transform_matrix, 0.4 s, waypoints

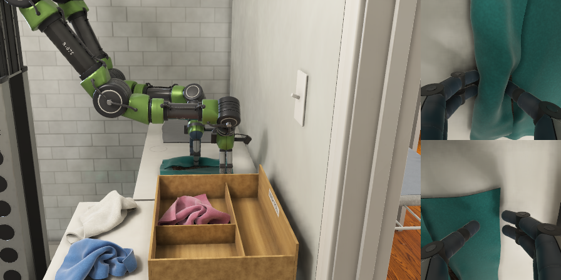R 637 -163 38, 0 1 -100, 0 -100 -1, 30, tips 0 -24 145, 12 23 147, -12 23 147. L 547 -23 23, 0 -6 -100, 1 -100 6, 31, tips 0 24 145, 12 -25 147, -12 -25 147. Base. Camera 494 -1484 602, 7 94 -32, 100 -7 1
right matrix: 1.000 0.001 -0.002 0.637 0.001 -1.000 0.005 -0.163 -0.002 -0.005 -1.000 0.038; gripper: 0.030; thumb: 0.000 -0.024 0.145; index: 0.012 0.023 0.147; middle: -0.012 0.023 0.147
left matrix: 1.000 0.010 -0.003 0.547 0.010 -0.998 -0.060 -0.023 -0.003 0.060 -0.998 0.023; gripper: 0.031; thumb: 0.000 0.024 0.145; index: 0.012 -0.025 0.147; middle: -0.012 -0.025 0.147
base: 0.000 0.000 0.000

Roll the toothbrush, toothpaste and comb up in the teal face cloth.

right matrix: 1.000 0.002 0.000 0.637 0.002 -1.000 0.007 -0.163 0.000 -0.007 -1.000 0.038; thumb: 0.000 -0.025 0.145; middle: -0.012 0.024 0.147
left matrix: 1.000 0.009 -0.004 0.542 0.009 -0.998 -0.057 -0.032 -0.005 0.057 -0.998 0.034; gripper: 0.083; thumb: 0.000 0.051 0.145; index: 0.012 -0.048 0.147; middle: -0.012 -0.048 0.147
